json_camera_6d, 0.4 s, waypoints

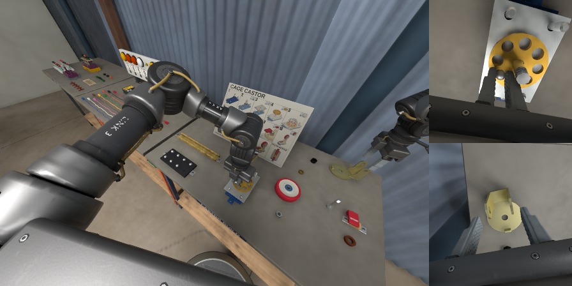R 656 77 603, 0 70 72, -38 67 -64, 60. L 93 162 608, 0 70 72, 79 44 -43, 14. Base. Camera 596, 0 -70 -72
{"right": {"position": [0.656, 0.077, 0.603], "rotation": [0.926, 0.271, -0.265, -0.379, 0.665, -0.644], "gripper": 0.060}, "left": {"position": [0.093, 0.162, 0.608], "rotation": [0.616, -0.566, 0.548, 0.788, 0.443, -0.428], "gripper": 0.014}, "base": [0.000, 0.000, 0.000]}

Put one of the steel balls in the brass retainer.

{"right": {"position": [0.655, 0.077, 0.603], "rotation": [0.926, 0.270, -0.265, -0.379, 0.665, -0.644], "gripper": 0.060}, "left": {"position": [0.093, 0.160, 0.607], "rotation": [0.616, -0.568, 0.546, 0.788, 0.440, -0.430], "gripper": 0.029}, "base": [0.000, 0.000, 0.001]}
